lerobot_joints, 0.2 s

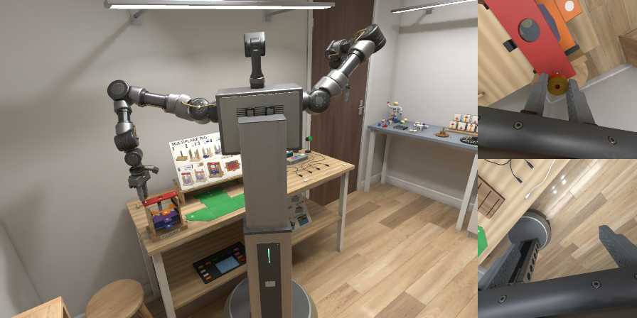R joints -19 133 23 109 -72 36 131, 426 -468 533, 0 0 -100, 0 -100 0, 110. L joints 152 68 81 127 37 -10 157, -14 576 228, 0 0 -100, -98 20 0, 26. Torso joints 915. Base. Camera -1141 64 840, 93 3 -37, 0 -100 -8
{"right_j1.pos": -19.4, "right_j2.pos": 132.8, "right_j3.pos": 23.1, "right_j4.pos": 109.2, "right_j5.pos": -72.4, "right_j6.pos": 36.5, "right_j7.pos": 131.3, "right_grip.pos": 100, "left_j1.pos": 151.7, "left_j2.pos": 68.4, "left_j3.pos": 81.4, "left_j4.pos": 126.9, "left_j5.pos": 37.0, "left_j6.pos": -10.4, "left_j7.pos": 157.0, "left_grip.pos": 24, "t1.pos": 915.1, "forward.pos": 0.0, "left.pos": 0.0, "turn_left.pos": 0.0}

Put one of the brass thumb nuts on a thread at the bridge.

{"right_j1.pos": -19.4, "right_j2.pos": 132.8, "right_j3.pos": 23.1, "right_j4.pos": 109.2, "right_j5.pos": -72.4, "right_j6.pos": 36.5, "right_j7.pos": 131.3, "right_grip.pos": 100, "left_j1.pos": 151.7, "left_j2.pos": 69.2, "left_j3.pos": 82.1, "left_j4.pos": 126.5, "left_j5.pos": 36.4, "left_j6.pos": -11.1, "left_j7.pos": 157.0, "left_grip.pos": 0, "t1.pos": 915.1, "forward.pos": 0.0, "left.pos": 0.0, "turn_left.pos": 0.0}
